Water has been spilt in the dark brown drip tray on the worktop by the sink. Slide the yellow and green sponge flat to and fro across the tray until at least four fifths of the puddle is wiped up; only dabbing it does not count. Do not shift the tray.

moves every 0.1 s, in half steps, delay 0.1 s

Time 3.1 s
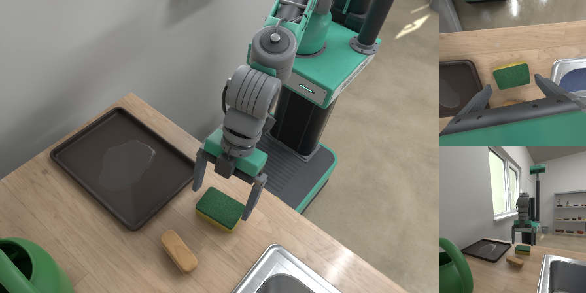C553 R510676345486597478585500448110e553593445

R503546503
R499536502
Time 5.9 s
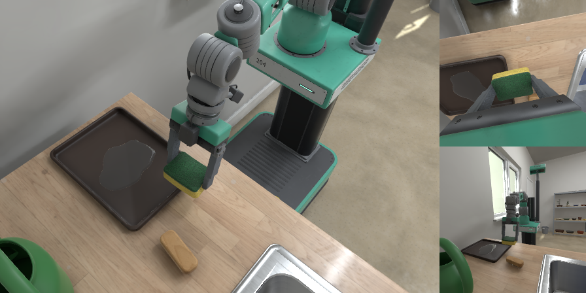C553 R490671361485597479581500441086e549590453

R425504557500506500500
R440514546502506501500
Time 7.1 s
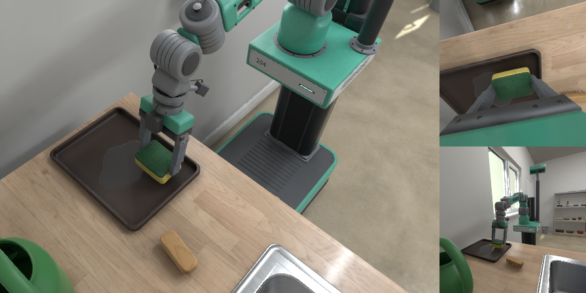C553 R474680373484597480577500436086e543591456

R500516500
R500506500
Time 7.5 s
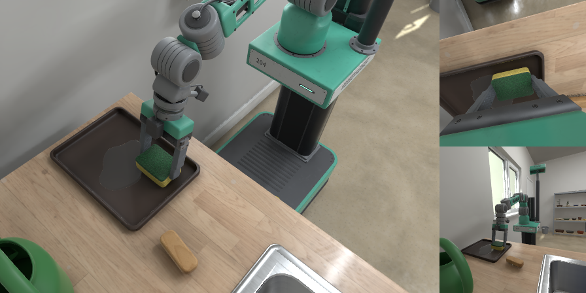C553 R474684373484597480577500436086e543592455

hold
R500500500500500500508
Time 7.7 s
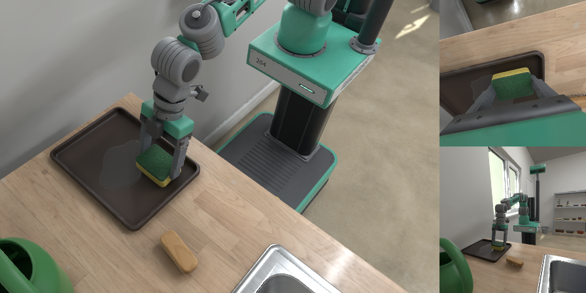C553 R474684373484597480577500436086e543592455

hold
hold
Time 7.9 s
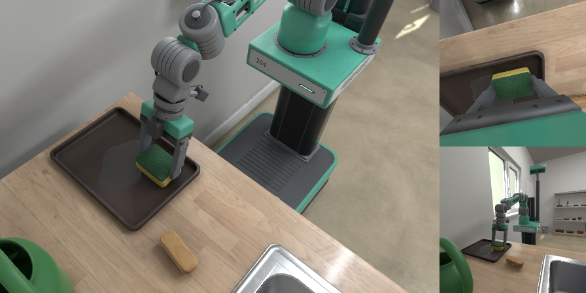C553 R474684373484597480577500436086e543592455

hold
hold
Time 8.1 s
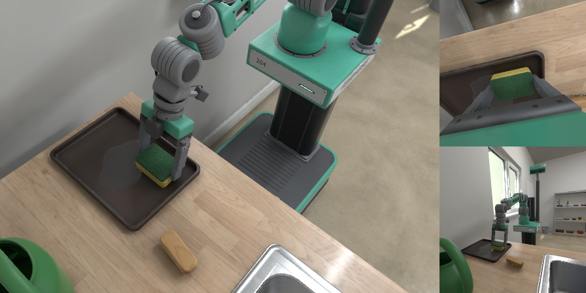C553 R474684373484597480577500436094e543592455

hold
hold
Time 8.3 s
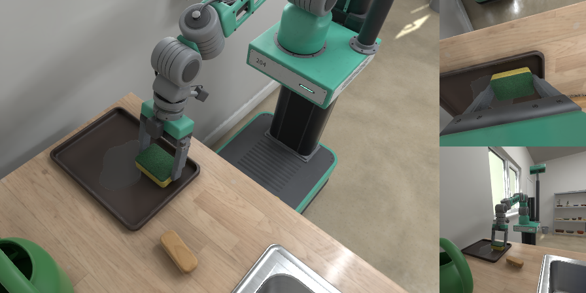C553 R474684373484597480577500436094e543592455

hold
R486500510
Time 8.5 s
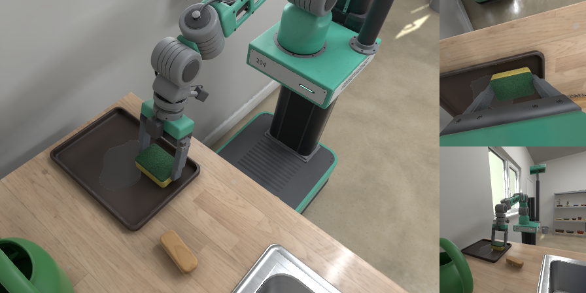C553 R474684373484597480577500436094e543592455

R471500521
R454500536
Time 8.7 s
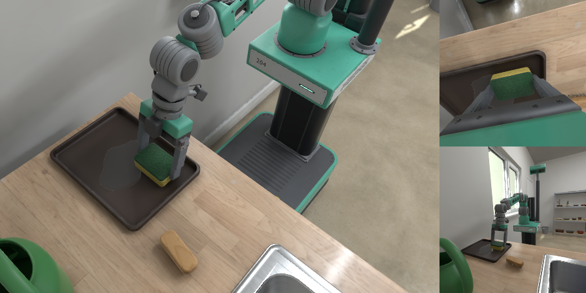C553 R473684374484597480577500436094e542592455

R444500545
R436500551
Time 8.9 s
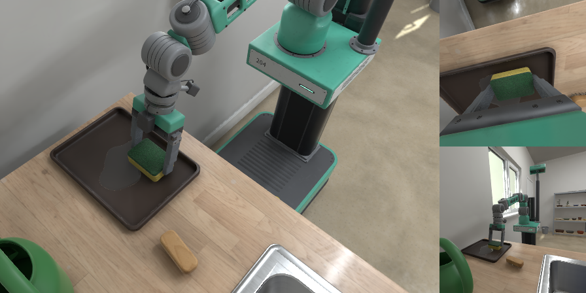C553 R468684378484597480577500436094e541592456

R431500553
R431500553
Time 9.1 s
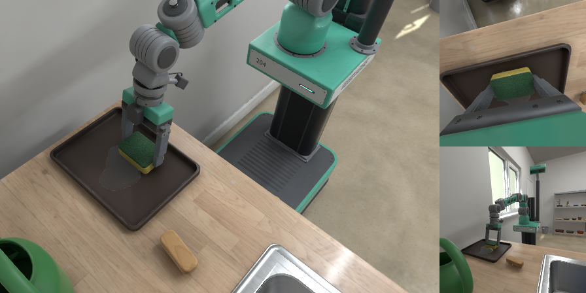C553 R461684383484597480577500436094e538593458

R437500549
R448500540
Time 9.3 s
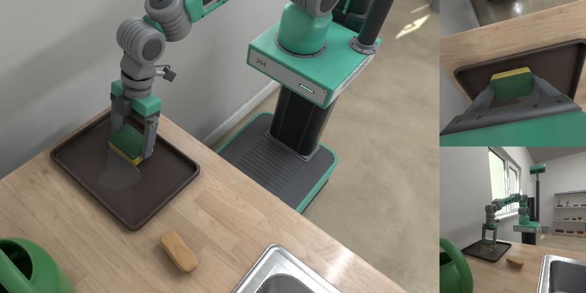C553 R454684388484597480577499436094e535593459

R462498528
R490500505
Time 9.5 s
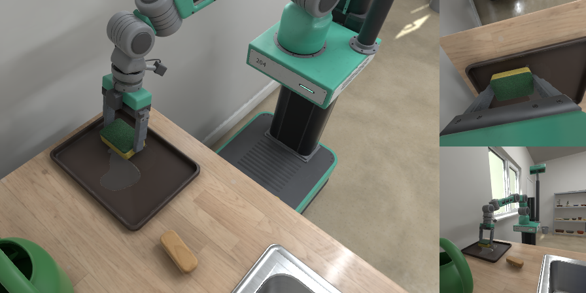C553 R449683392484597480577499436094e532594460

R515500478
R535500458
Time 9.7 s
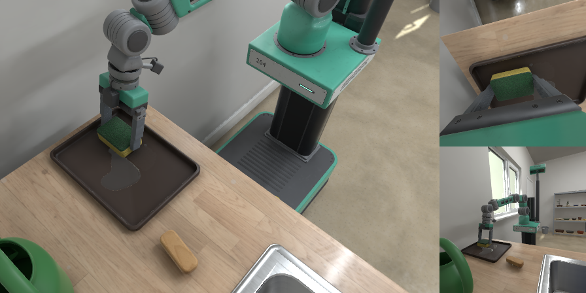C553 R449684392484597480577499436094e531594460

R544500446
R551500438
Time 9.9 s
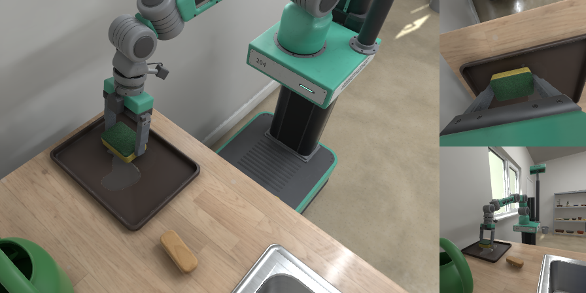C553 R453684387484597480577500436094e532594459

R553500434
R553500434
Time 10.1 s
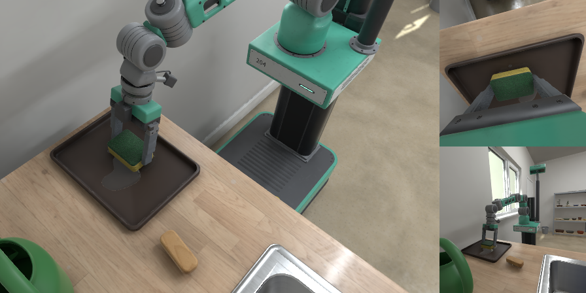C553 R458684381484597480577500436094e534594457

R549500439
R542500452
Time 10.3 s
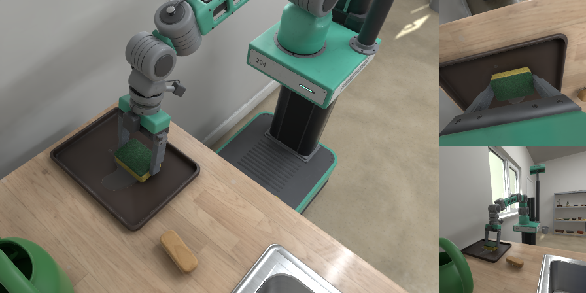C553 R463684374484597480577500436094e536594454

R529498464
R504500489
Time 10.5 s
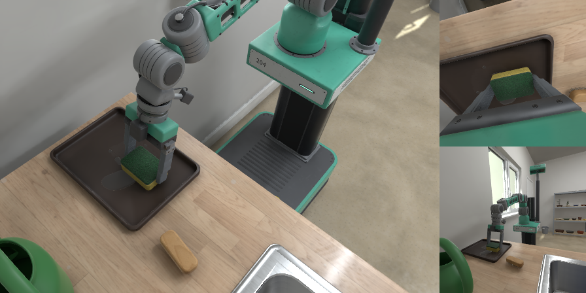C553 R467684370483597480577500436094e537594451

R479500511
R454500532
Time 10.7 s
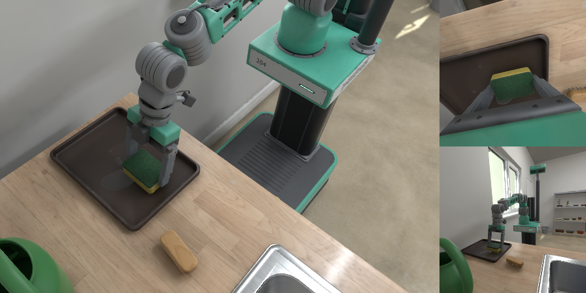C553 R467684369484597480577500436094e537594450

R440500539
R432500545
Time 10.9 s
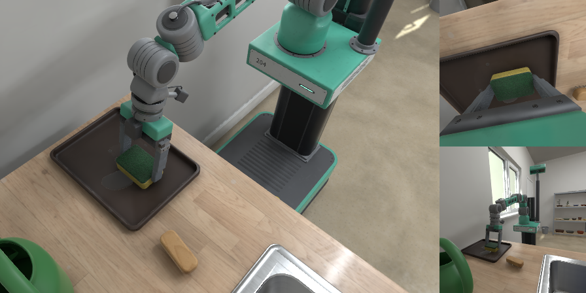C553 R462684372484597480577500436094e536595451

R429500548
R430500549
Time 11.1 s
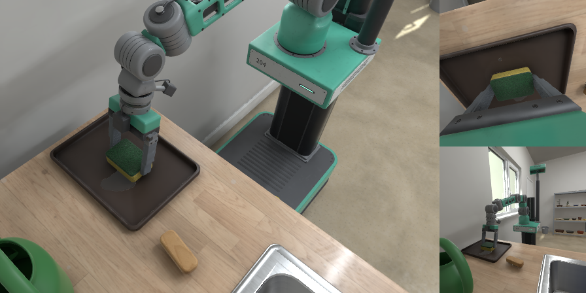C553 R455684377484597480577500436094e532595452

R436500544
R446498535
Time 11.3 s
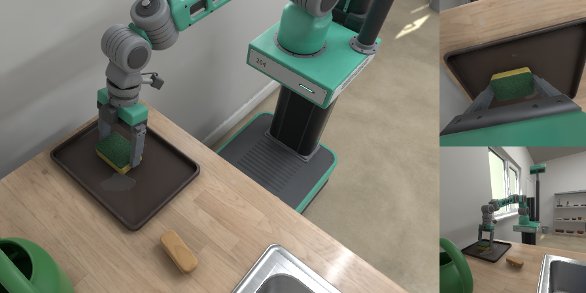C553 R448684382484597480577499436094e529596454

R463500525
R489498502
